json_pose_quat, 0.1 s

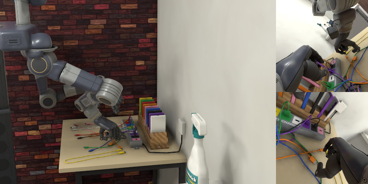R 393 -117 30, 7 -5 -100, 82 -57 9, 23, tips 17 20 106, 17 73 107, 6 43 74, -10 40 66, -22 39 60. L 463 4 140, 24 -53 -81, 2 84 -55, 10, tips 15 -29 124, 15 -64 125, 6 -44 74, -10 -41 66, -21 -39 59. Base. Camera -71 -1752 739, 34 91 -26, 94 -35 -1
{"right": {"position": [0.393, -0.117, 0.030], "rotation": [0.039, 0.886, 0.462, 0.021], "gripper": 0.023, "thumb": [0.017, 0.020, 0.106], "index": [0.017, 0.073, 0.107], "middle": [0.006, 0.043, 0.074], "ring": [-0.010, 0.040, 0.066], "little": [-0.022, 0.039, 0.060]}, "left": {"position": [0.463, 0.004, 0.140], "rotation": [0.118, -0.027, 0.951, -0.284], "gripper": 0.010, "thumb": [0.015, -0.029, 0.124], "index": [0.015, -0.064, 0.125], "middle": [0.006, -0.044, 0.074], "ring": [-0.010, -0.041, 0.066], "little": [-0.021, -0.039, 0.059]}, "base": [0.000, 0.000, 0.000]}

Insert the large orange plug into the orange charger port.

{"right": {"position": [0.393, -0.117, 0.029], "thumb": [0.016, 0.020, 0.106], "index": [0.016, 0.074, 0.107], "middle": [0.006, 0.044, 0.075], "ring": [-0.010, 0.041, 0.066], "little": [-0.021, 0.039, 0.060]}, "left": {"middle": [0.006, -0.044, 0.073], "ring": [-0.010, -0.041, 0.065]}}
